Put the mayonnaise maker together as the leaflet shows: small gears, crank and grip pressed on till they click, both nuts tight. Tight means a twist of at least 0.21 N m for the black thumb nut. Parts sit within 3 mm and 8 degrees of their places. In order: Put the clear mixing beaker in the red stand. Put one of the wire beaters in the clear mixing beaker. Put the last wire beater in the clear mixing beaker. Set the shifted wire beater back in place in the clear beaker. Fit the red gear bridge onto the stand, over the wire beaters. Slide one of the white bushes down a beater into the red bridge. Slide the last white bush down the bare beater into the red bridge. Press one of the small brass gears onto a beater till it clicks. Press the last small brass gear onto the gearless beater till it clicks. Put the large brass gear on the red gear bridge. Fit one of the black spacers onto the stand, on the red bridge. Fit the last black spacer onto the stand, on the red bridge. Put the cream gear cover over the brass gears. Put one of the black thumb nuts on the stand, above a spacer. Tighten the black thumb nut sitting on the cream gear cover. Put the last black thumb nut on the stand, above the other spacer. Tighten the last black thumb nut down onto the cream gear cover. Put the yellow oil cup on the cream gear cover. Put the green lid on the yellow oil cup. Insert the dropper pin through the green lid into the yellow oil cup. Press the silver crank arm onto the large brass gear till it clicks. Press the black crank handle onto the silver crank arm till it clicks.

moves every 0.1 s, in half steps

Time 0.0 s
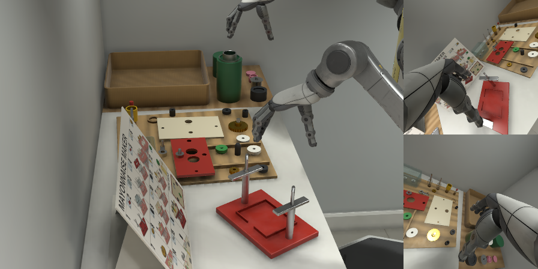C528 R535652685500600500404500528103t509490633i525612635m507613635r489613631e587604761 L546664550500600500596500472104t509510633i525388635m506387635r489387631e636664514

R504498502 L504498502
R504494502 L504492502
R504482502e497486496 L504480502e498482499
R504466502e497468496 L502466501e500466500
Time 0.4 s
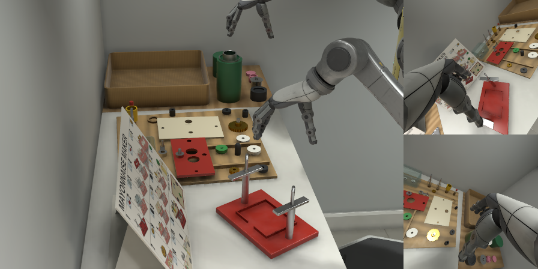C528 R535649685500600500404500528103t509490633i525612635m507613635r489613631e587603761 L546661550500600500596500472104t509510633i525388635m506387635r489387631e636663514

R504452502e497456496 L504452502e498454499
R504444502e500452496 L504444502e494450499
R504448502e500456496 L504448502e494454499
R502456501e497462496 L502456501e497458501
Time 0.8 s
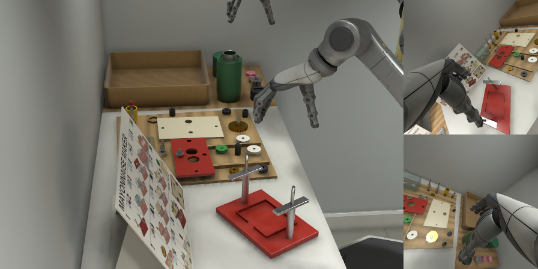C528 R535639685500600500404500528103t509490633i525612635m507613635r489613631e587593761 L546651550500600500596500472104t509510633i525388635m506387635r489387631e635653513

R502460501e496462498 L502458501e500458500
R504454502e499456497 L504454502e498454499
R505458503e499460497 L505458503e500458500
R504458502e497462496 L504458502e498460499
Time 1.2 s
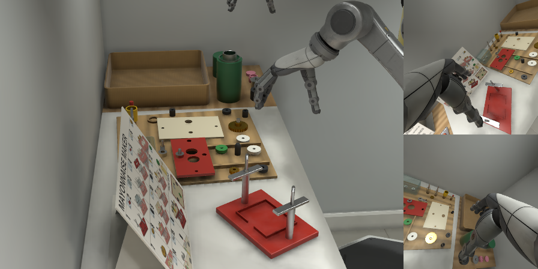C528 R535630685500600500404500528103t509490633i525612635m507613635r489613631e587584761 L547642550500600500596500472104t509510633i525388635m506387635r489387631e636644513

R504462502e496464498 L504460502e499462502
R502472501e495468497 L502470501e504466502
R504488502
R504496502 L504496502
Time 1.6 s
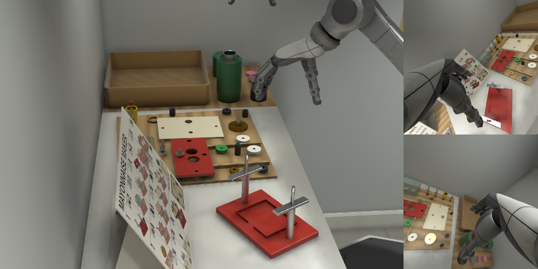C528 R535626685500600500404500528103t509490633i525612635m507613635r489613631e587577761 L546638550500600500596500472104t509510633i525388635m506387635r489387631e636637514

hold
hold
hold
hold
B500502505
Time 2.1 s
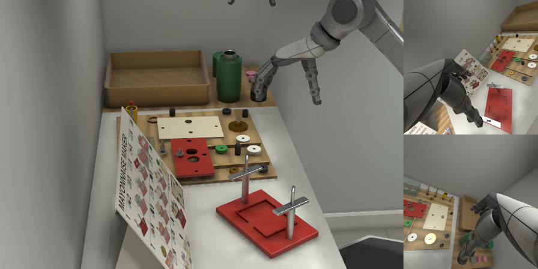C528 R535626685500600500404500528103t509490633i525612635m507613635r489613631e587578761 L546638550500600500596500472104t509510633i525388635m506387635r489387631e636638514

B500507515
B500512526
B500516536
B499521546
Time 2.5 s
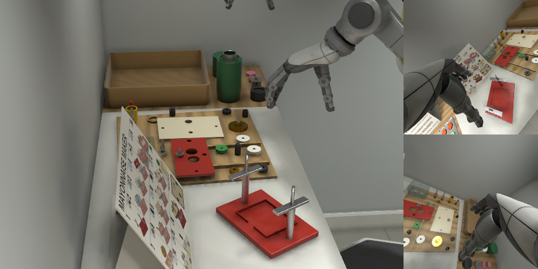C528 R532626671500600500402500521103t509490633i525612635m507613635r489613631e579577750 L553637538500600500598500479104t509510633i525388635m506387635r489387631e645638507

B499525555
B498528563
B498531570
B498534574
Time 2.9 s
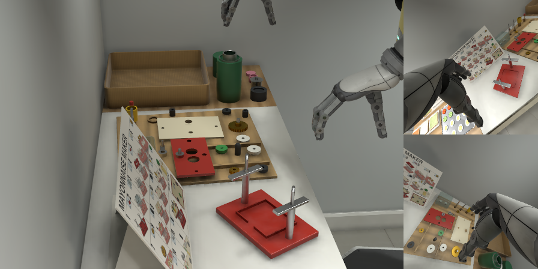C528 R530626633500600500400500503103t509490633i525612635m507613635r489613631e562577720 L575638506500600500600500497104t509510633i525388635m506387635r489387631e671638493

B498535578
B497536581
B497537582
B497537581
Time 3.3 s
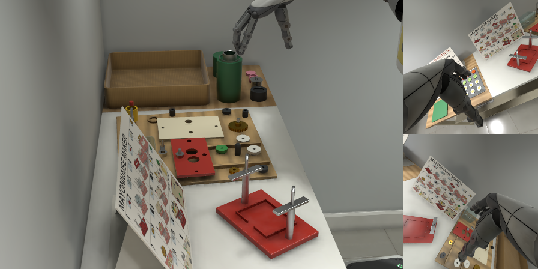C528 R536626591500600500401501483103t509490633i525612635m507613635r489613631e549577677 L606638476500600500599500517104t509510633i525388635m506387635r489387631e708638482

B498535579
B498533575
B498531570
B498528563
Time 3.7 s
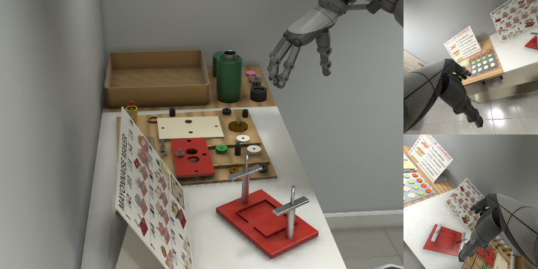C528 R555626543500600500409500459103t509490633i525612635m507613635r489613631e546577635 L652638449500600500591500541104t509510633i525388635m506387635r489387631e744638480

B499525555
B499521546
B500516537
B500511526
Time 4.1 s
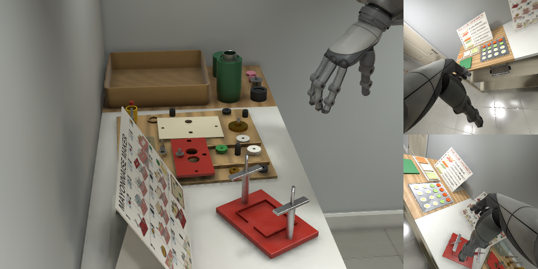C528 R570625520500600500415500447103t509490633i525612635m507613635r489613631e548577609 L678638439500600500585500553104t509510633i525388635m506387635r489387631e767638482

B500507515
hold
hold
hold
